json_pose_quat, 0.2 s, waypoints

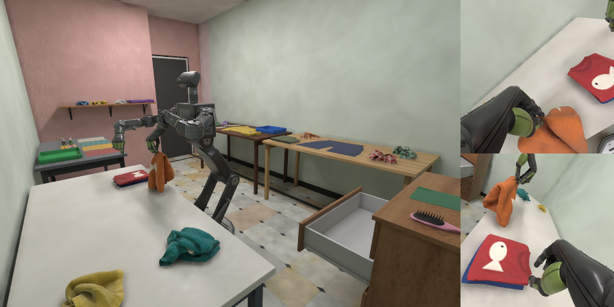R 498 -208 966, 7 16 -99, 34 93 17, 9, tips 15 30 124, 15 64 125, 7 43 74, -10 40 66, -22 39 59. L 381 138 1027, -8 0 -100, -100 0 8, 0, tips 13 -40 124, 21 -51 126, 1 -51 125, -13 -47 122, -27 -49 110. Base. Camera 805 1457 1370, -58 -77 -27, -80 60 -2
{"right": {"position": [0.498, -0.208, 0.966], "rotation": [0.020, 0.174, 0.981, 0.083], "gripper": 0.009, "thumb": [0.015, 0.030, 0.124], "index": [0.015, 0.064, 0.125], "middle": [0.007, 0.043, 0.074], "ring": [-0.010, 0.040, 0.066], "little": [-0.022, 0.039, 0.059]}, "left": {"position": [0.381, 0.138, 1.027], "rotation": [0.029, 0.706, -0.707, -0.030], "gripper": 0.000, "thumb": [0.013, -0.040, 0.124], "index": [0.021, -0.051, 0.126], "middle": [0.001, -0.051, 0.125], "ring": [-0.013, -0.047, 0.122], "little": [-0.027, -0.049, 0.110]}, "base": [0.000, 0.000, 0.000]}

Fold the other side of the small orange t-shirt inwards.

{"right": {"ring": [-0.010, 0.040, 0.067]}, "left": {"position": [0.398, 0.139, 1.014], "rotation": [0.036, 0.705, -0.707, -0.040], "thumb": [0.020, -0.076, 0.103], "index": [0.019, -0.028, 0.115], "middle": [0.004, -0.041, 0.119], "ring": [-0.013, -0.047, 0.121]}}
